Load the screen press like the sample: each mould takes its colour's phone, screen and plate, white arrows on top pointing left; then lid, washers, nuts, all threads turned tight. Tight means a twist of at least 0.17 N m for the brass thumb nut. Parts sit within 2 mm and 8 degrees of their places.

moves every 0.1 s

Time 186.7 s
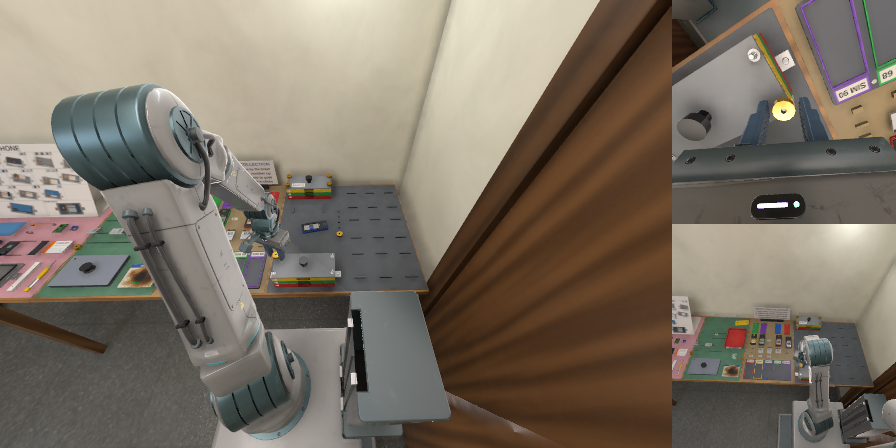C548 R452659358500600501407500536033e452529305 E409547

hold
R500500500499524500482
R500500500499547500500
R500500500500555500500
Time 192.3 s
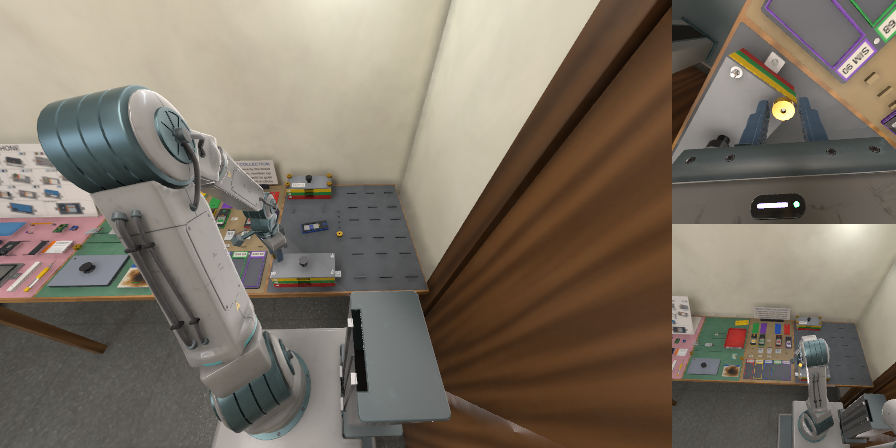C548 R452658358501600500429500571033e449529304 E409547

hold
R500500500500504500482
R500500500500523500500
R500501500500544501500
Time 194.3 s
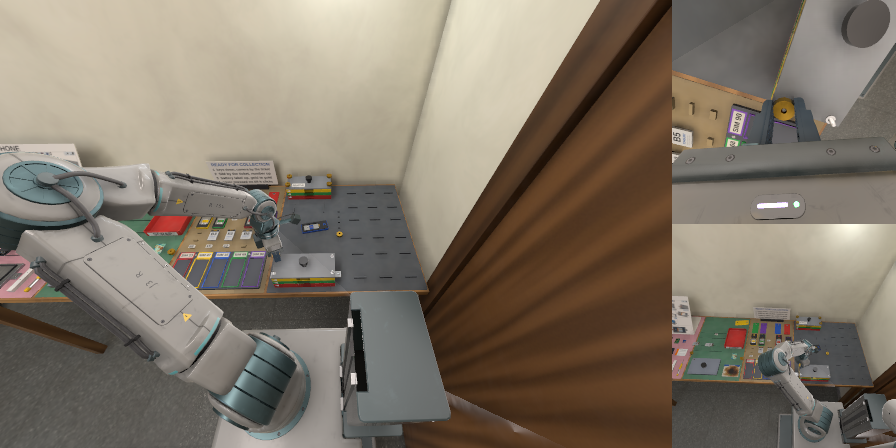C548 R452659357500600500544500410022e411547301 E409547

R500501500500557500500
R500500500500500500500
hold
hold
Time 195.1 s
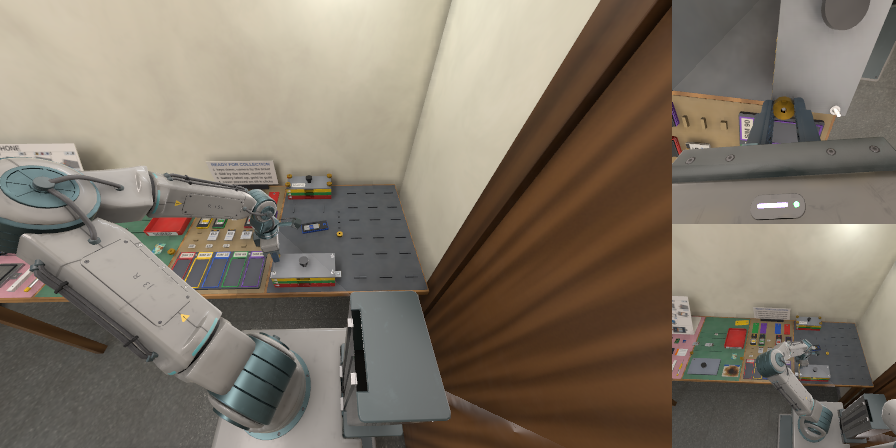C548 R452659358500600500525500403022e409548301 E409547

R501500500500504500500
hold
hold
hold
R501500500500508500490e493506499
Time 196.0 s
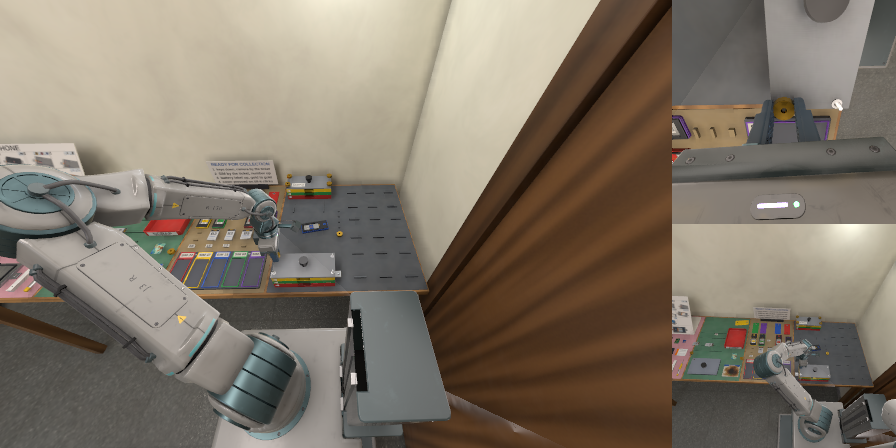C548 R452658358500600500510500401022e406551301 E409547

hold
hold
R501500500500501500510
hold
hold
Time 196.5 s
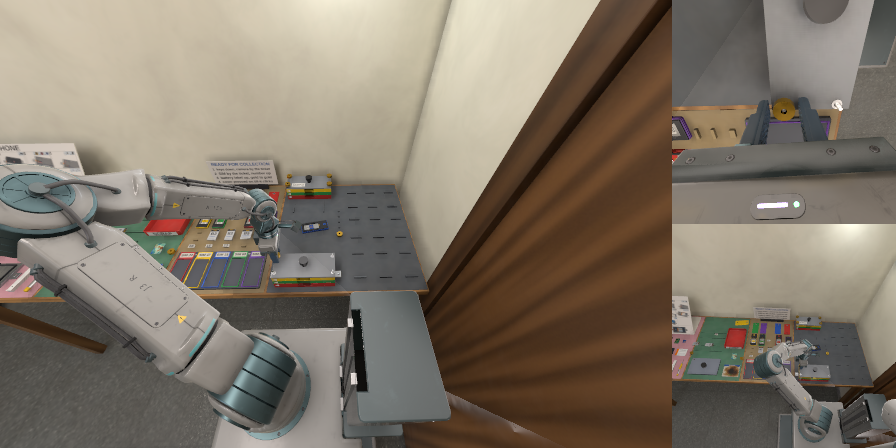C548 R452658358500600500510500400032e406551301 E409547

hold
R500494500500499500500
R502483501500497500500
R513477509500486500500
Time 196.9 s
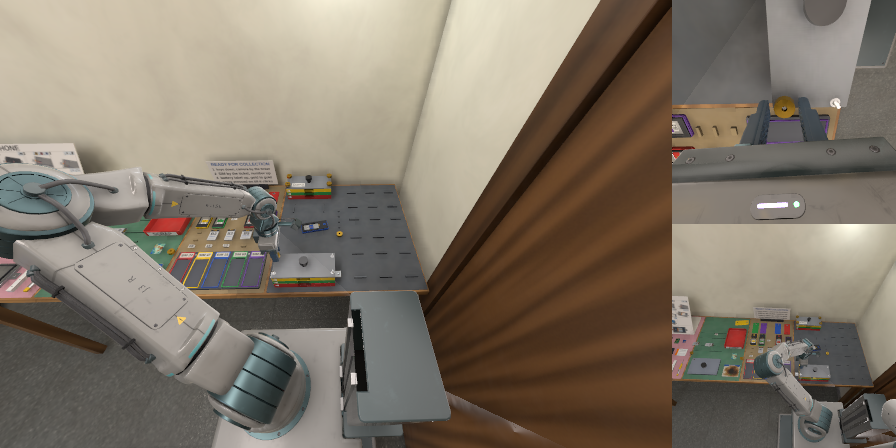C548 R453655358500600500511500401032e407549299 E409547

R531480521500468500500
R544487530500454500500
R548492533500449500500e544490536
R548496532500448500500e543496536
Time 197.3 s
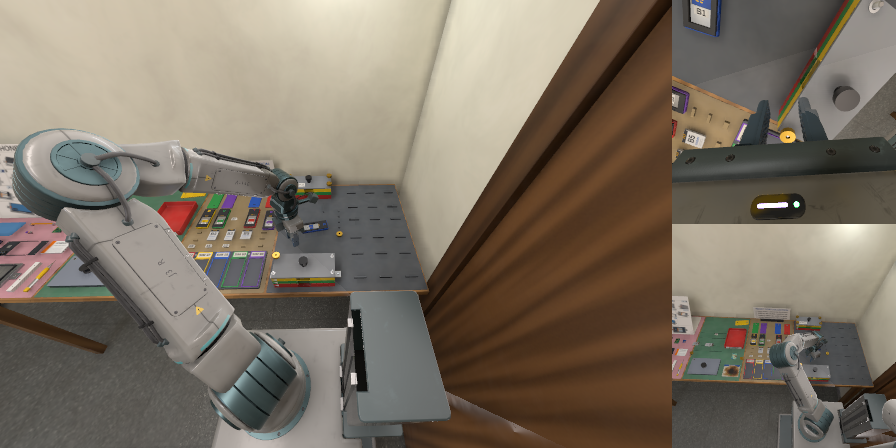C548 R466649367500600500558500418032e423543310 E409547

R548499532501448500500e544500535
R548501533501448500500
R548504533501448500500
R547511531501449499500
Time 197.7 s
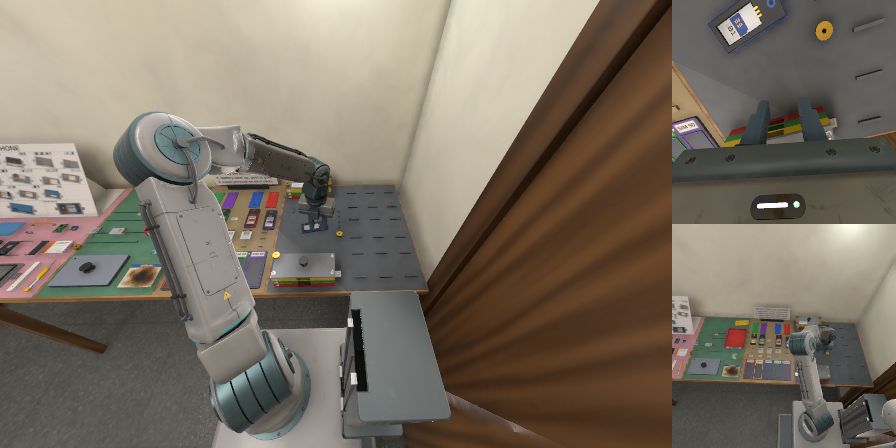C548 R487649381500600500598500482032e442544325 E409547

R546521530501452499500
R537528524501461500500
R525532516500474500500
R513529509500485499500
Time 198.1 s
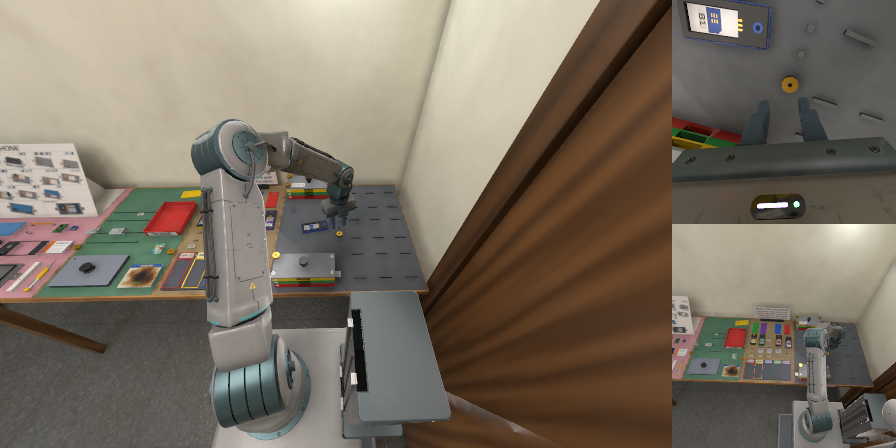C548 R505660393499600499588501547032e458552338 E409547

R504522504501493499500e504513512
R501513501
R500506499
hold
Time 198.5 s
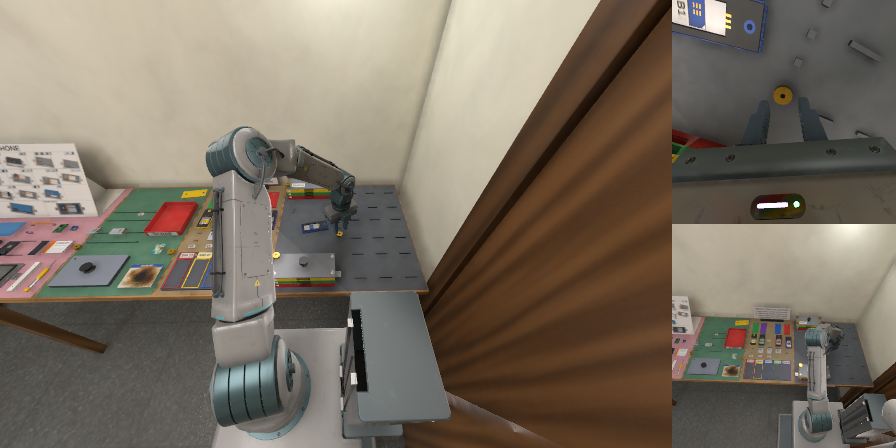C548 R506667395500600500585500552032e459556341 E409547

hold
hold
R499505501
R498511502500499501500
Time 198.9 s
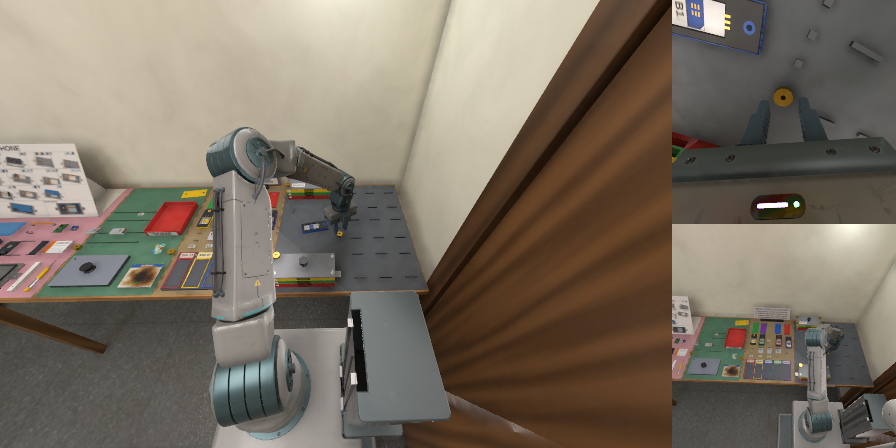C548 R506669395500600500585500552032e459557342 E409547

R498514501
R499514500
R499512500
R500510500
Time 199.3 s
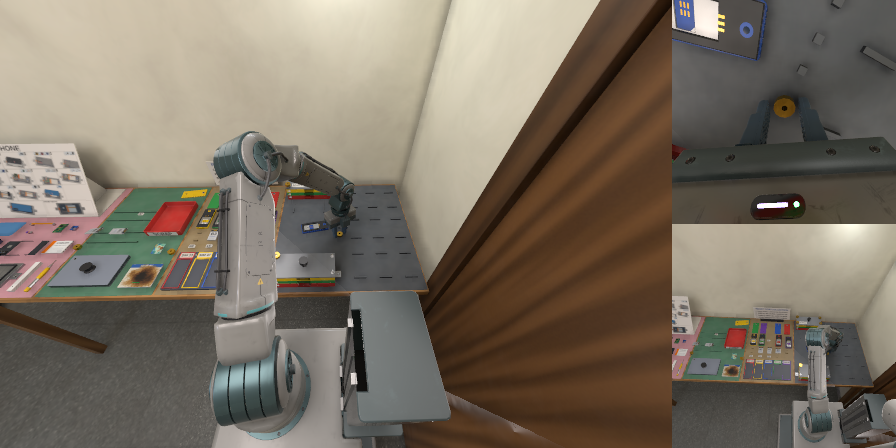C548 R506674395499600500585500553032e460560344 E409547

R500506500
hold
hold
R500500500500500500484
hold
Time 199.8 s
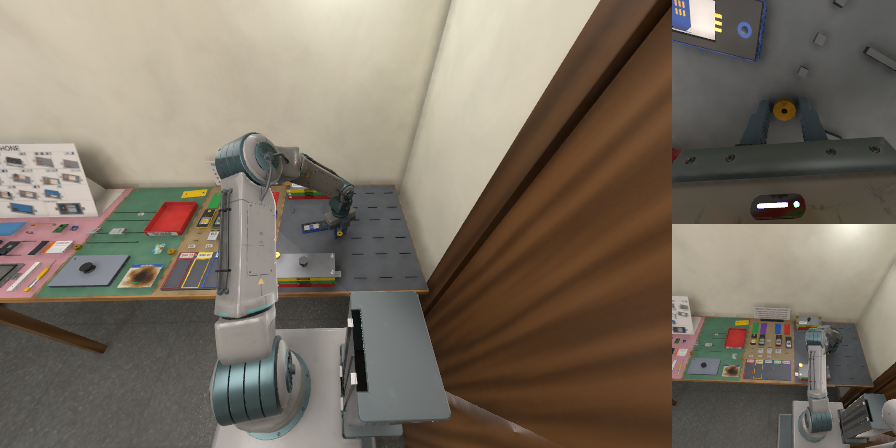C548 R506675395499600500585500553023e460560345 E409547

hold
hold
R500497500
R500487500
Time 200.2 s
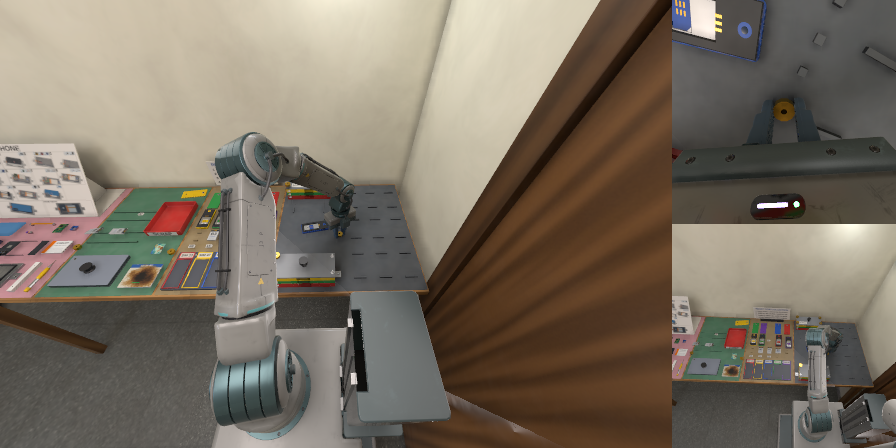C548 R506674395499600500585500553022e460560344 E409547

R500474497500498500500
R498458488500490500500
R497449478500480500500
R494453462500467499500e499457457
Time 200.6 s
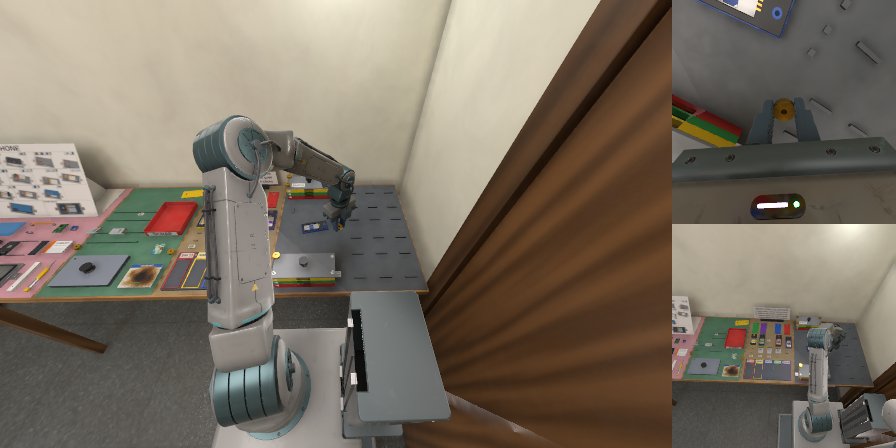C548 R505659390499600501576500565022e460549335 E409547

R493465450499456499500
R491480444499450500500
R491491441500448500500
R491498441500448500500
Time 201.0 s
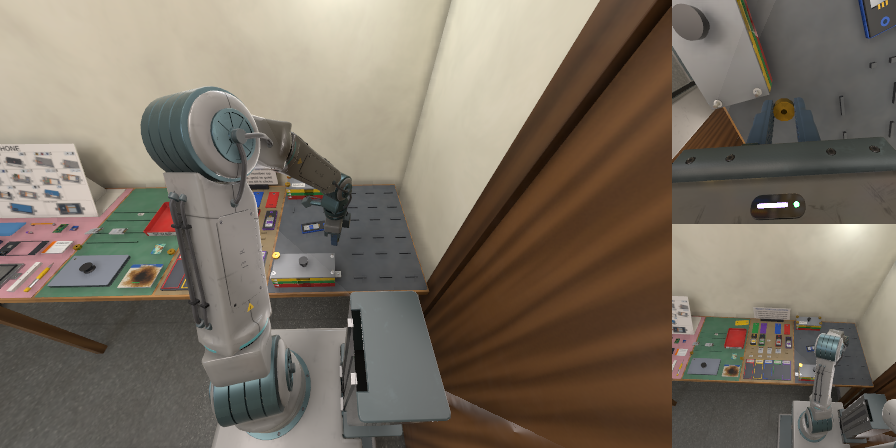C548 R501649367500600500516500599022e464532313 E409547

R491501444500450499500
R492503452500456499500
R494504461499465500500
R496506474499476500500
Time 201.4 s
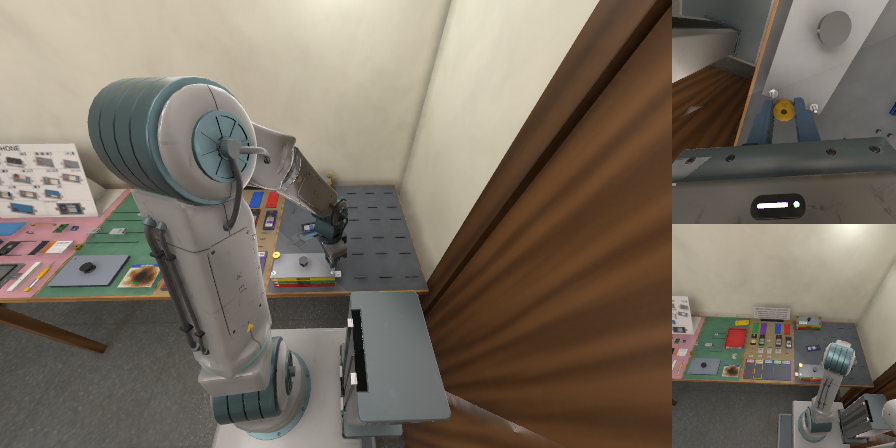C548 R498650345500600500449500586022e469525297 E409547

R498507485500485500500
R499504493500493500500
hold
hold
hold
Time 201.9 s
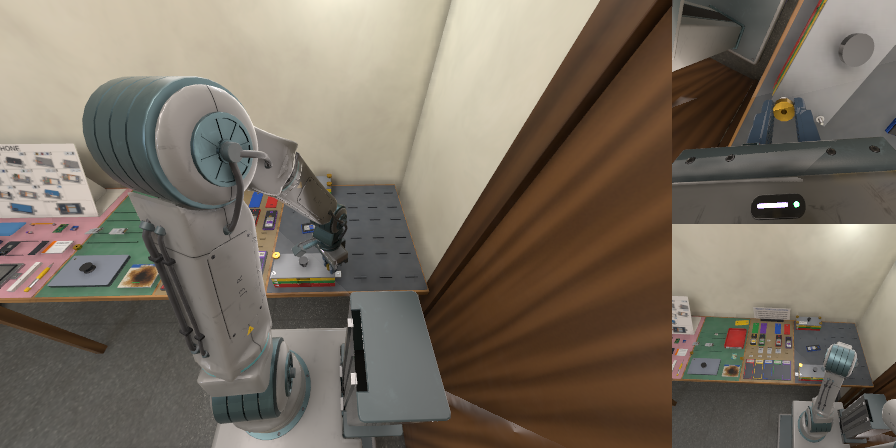C548 R498652342500600500441500581022e470524295 E409547

hold
hold
R501502500
R502504501
R503505502
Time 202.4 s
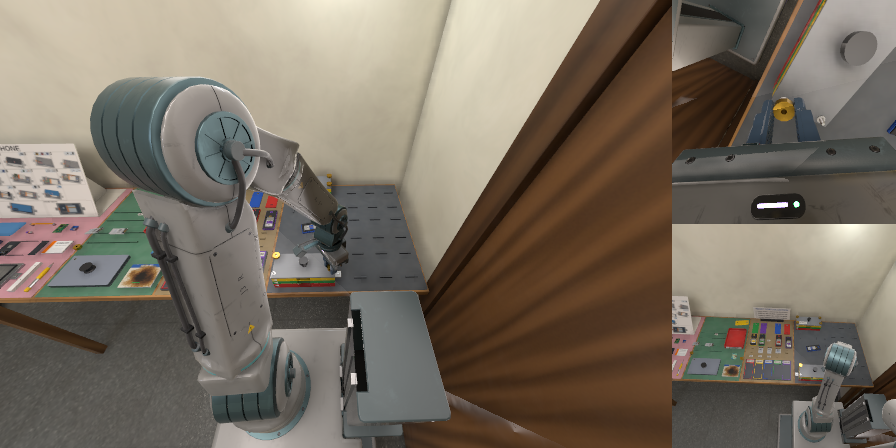C548 R498653342500600500441500581022e470524296 E409547

R503505502
R502505501
R502505501
R501505501
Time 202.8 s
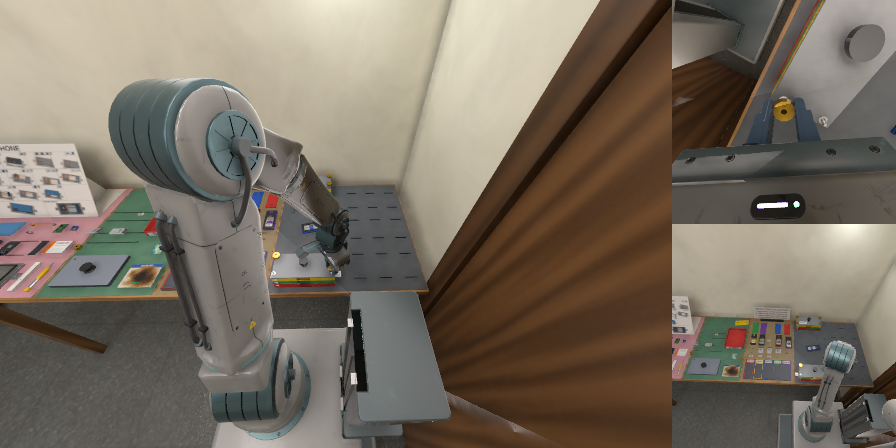C548 R499655343500600500441500581022e470525299 E409547

R501505500
R500505500
R500505500
R500506500
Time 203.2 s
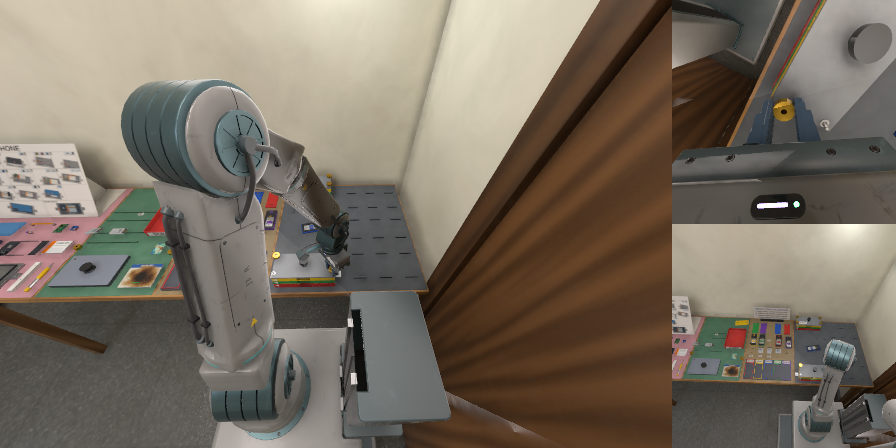C548 R499657343500600500441500581022e471526301 E409547

R500505500
R500500500
hold
hold
hold
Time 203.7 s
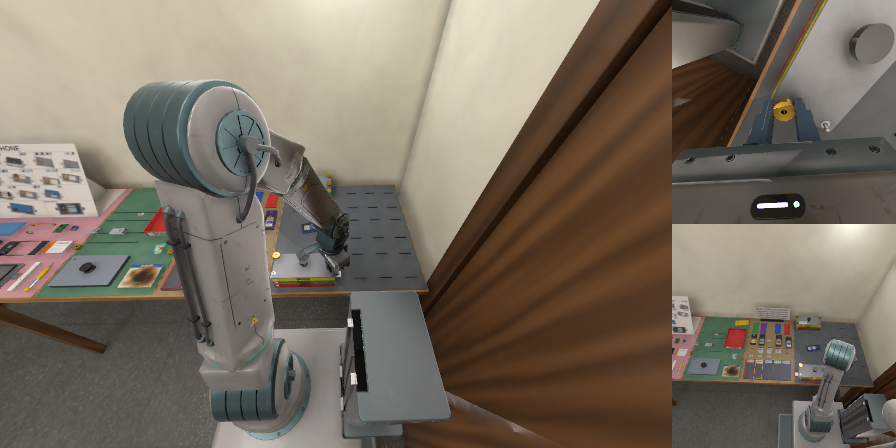C548 R499658343500600500441500581022e471526302 E409547

hold
hold
R500500500500523500507
R500500500500546500500
R500500500500556500500
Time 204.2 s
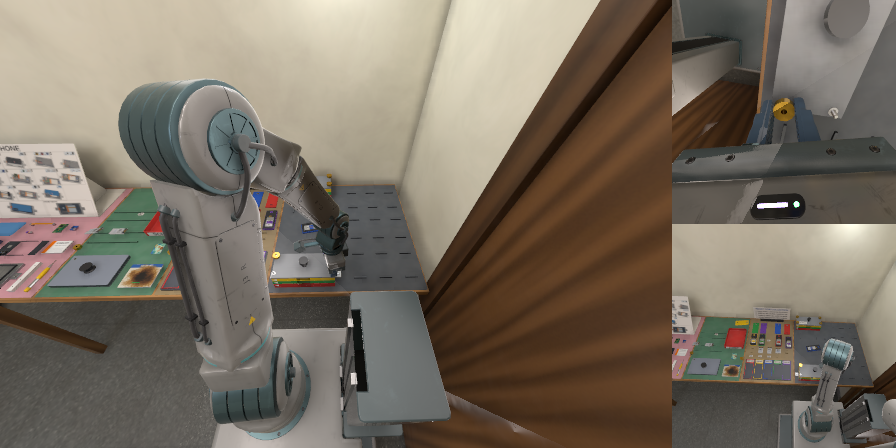C548 R499658343500600500481500598022e469527302 E409547

R500500500500556500500
R500500500500556501500
R500500500500556501500
R500500500499556500500e482505509
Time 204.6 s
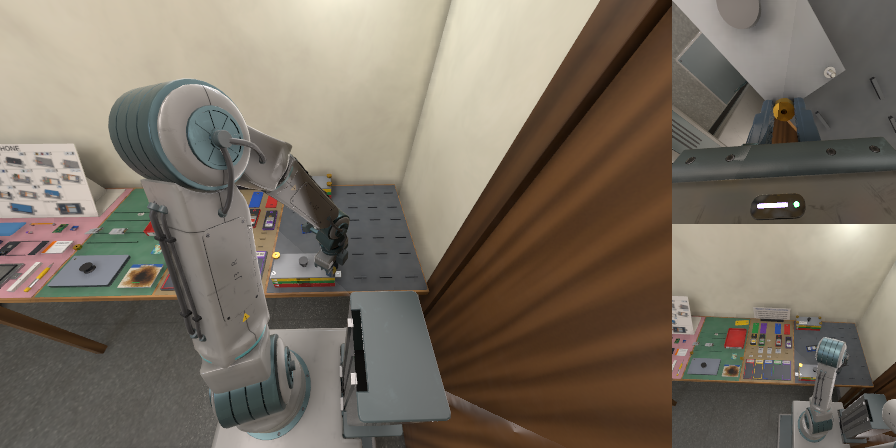C548 R499658343500600500560500580023e464528305 E409547

R500500499499556500500
R500500499500556500500
R500500499500556500500e480507511
R500500499499556500500
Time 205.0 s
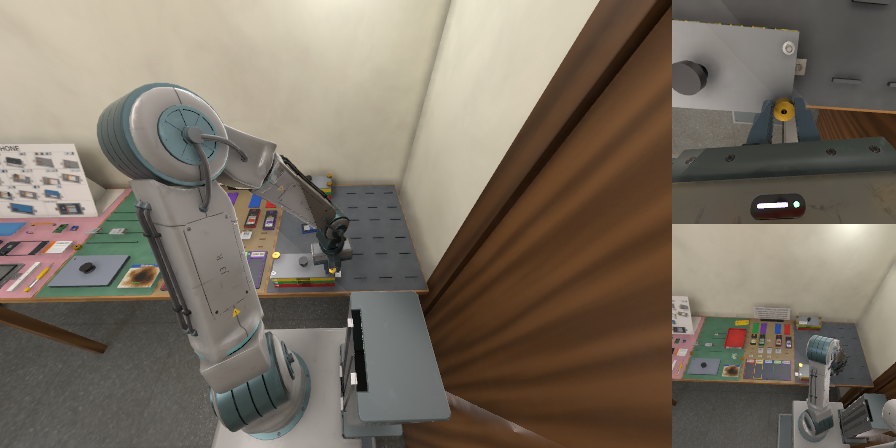C548 R499658343500600500600500510023e456530309 E409547

R500500499499556501500
R499500499500556501500
R499501499500556500500e474514514
R499501499499556500500
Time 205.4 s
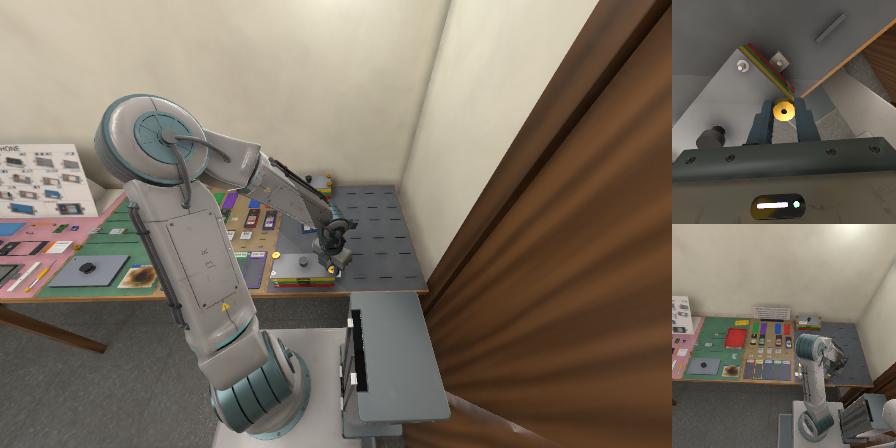C548 R499658343500600500574500433023e446535314 E409547

R499501499499556500500
R499501499499556500500
R499501499500556500500e474523516
R499501499500556500500
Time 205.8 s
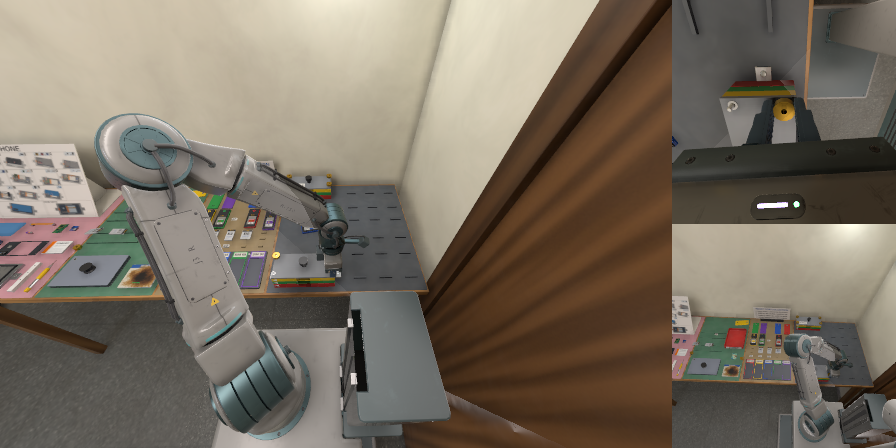C548 R499658343500600500500500400023e435543320 E409547

R499501499500556500500
R499501499500556501500e479525515
R499501499499556501500
R499501499499556500500
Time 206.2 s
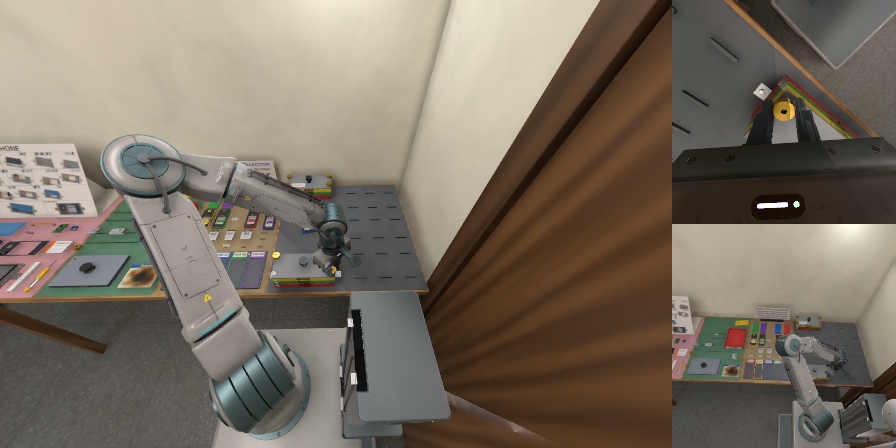C548 R499657343500600500426500433023e426554326 E409547

R499501500499556500500
R499501500500556500500e485526512
R499501500500553500500
R500502500500533500500
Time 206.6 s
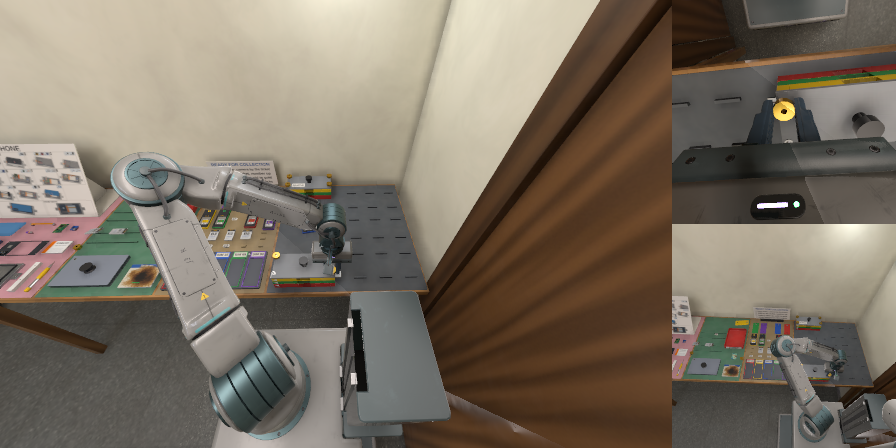C548 R499658343500600500400500505022e420564331 E409547

R500502500500508500510
R500502500500479500500
R500501499500456500500e510484493
R500500499500446500500
